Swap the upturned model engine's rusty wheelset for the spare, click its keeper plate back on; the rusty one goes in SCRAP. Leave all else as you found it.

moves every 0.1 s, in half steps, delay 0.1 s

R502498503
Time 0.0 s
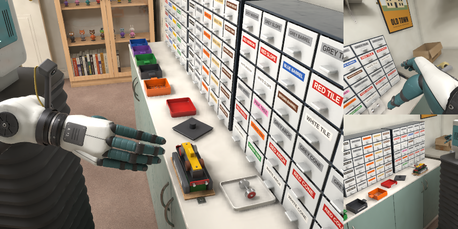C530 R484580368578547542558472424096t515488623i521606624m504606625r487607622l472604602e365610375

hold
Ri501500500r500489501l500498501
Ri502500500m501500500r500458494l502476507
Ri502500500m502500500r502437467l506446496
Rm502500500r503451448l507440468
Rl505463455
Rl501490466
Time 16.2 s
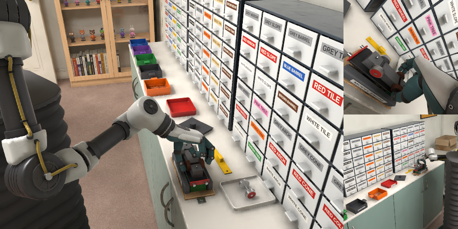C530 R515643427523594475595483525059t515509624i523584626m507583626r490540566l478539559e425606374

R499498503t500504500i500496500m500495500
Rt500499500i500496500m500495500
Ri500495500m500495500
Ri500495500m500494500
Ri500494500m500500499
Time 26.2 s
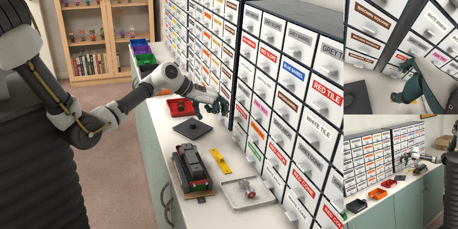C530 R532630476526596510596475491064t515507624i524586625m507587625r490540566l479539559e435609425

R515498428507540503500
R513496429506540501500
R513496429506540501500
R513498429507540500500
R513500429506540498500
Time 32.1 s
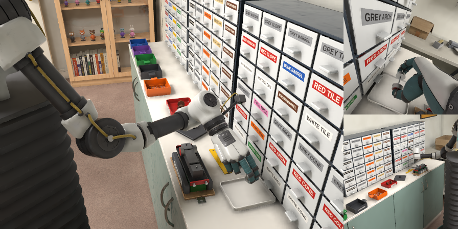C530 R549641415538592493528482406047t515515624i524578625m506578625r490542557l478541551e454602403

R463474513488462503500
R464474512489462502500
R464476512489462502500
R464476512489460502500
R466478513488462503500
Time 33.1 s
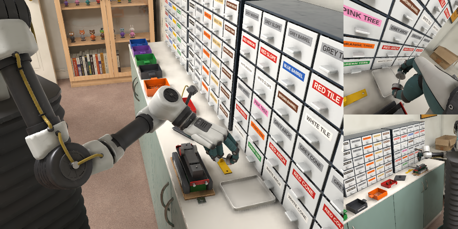C530 R532631420535594501579471446047t515515624i524578625m506578625r490542556l478542551e439603378

R469490511491462508500
R469492511491462508500
R470494513491462508500
R468496514492462510500
R468498514492462510500
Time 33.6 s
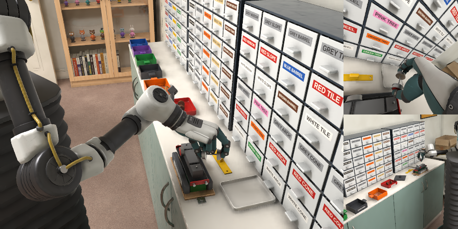C530 R524630423527596503595475480047t515515624i524578625m506578625r490542556l478542551e438596363

R470498513492462510500
R470498513491462508500
R471496514492462510500
R471498514494464509500
R474506512494468509500
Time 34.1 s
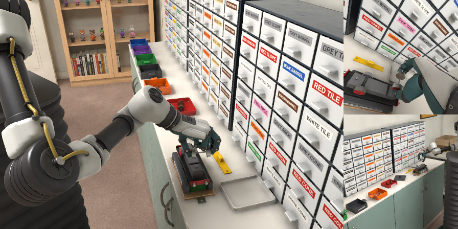C530 R517630425519598504598481509047t515515624i524578625m506578625r490542556l478542551e441586353

R481518510494476506500
R488528508497486502500
R494532506
R498520504
R499506503500500500500
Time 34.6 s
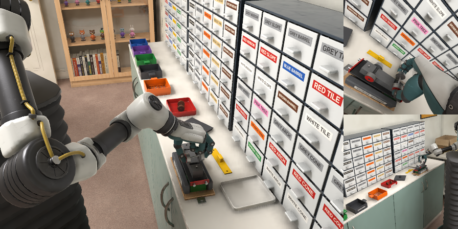C530 R514636427515599504596484523047t515515624i524578625m506578625r490542556l478542551e439585352

hold
hold
hold
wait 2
R502498506
hold
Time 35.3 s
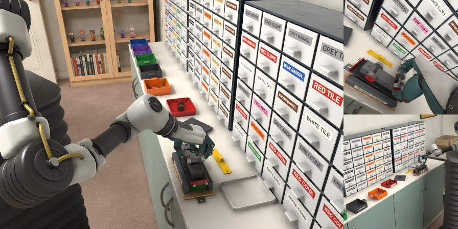C530 R514636427515599504596485524047t515515624i524578625m506578625r490542556l478542551e439585352

Rt505537489i497480496m500483495r500501500
hold
hold
R498502504500502500500
R497506502
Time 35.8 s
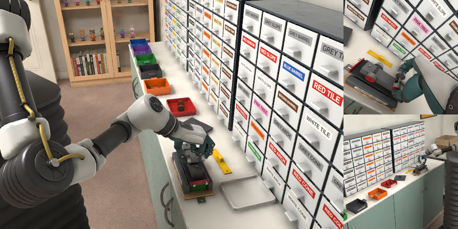C530 R514636427515599504596485524047t516515624i523578625m507578625r490543556l478542551e439586352

R497510502
R499510503
hold
hold
hold
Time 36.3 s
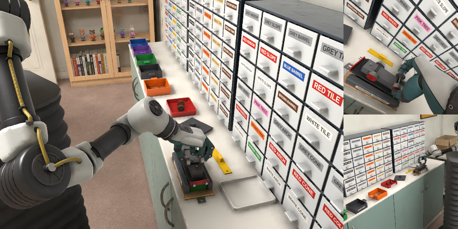C530 R514639427515599504596485523047t516515624i523578625m507578625r490543556l478542551e437589354

R498506501t502537489i499480496
R498514501
R499520503
R499518503
R499512503
hold
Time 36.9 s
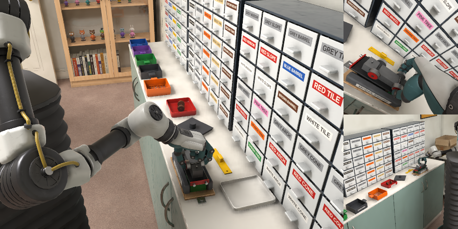C530 R514643427515599503596485523047t515515624i524578625m507578625r490543556l478542551e433592356

hold
Rt502528493i498485497m499487497
R499498503t501510499i499495499m500496499
Rt500499500i500501500m500501500
R499496503t500497500i500503500m500503500
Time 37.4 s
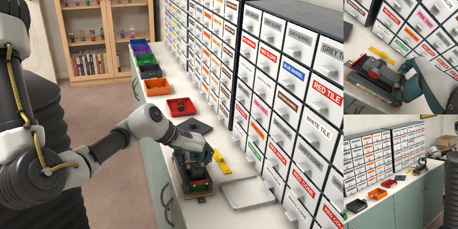C530 R514643427515599504596485523049t515514624i523579625m507578625r490543556l478542551e434592356

R499484503t500496500i500505500m500505500
R499470503t500490500i500510500m500510500r500498503l500500503
R502452506t500493500i500507500m500506500r500499503l500499503
R507446510500502500500t500497500i500502500m500502500r500498507l501498506
R524456529499502498500t500501500i500498500r500500504l500499503
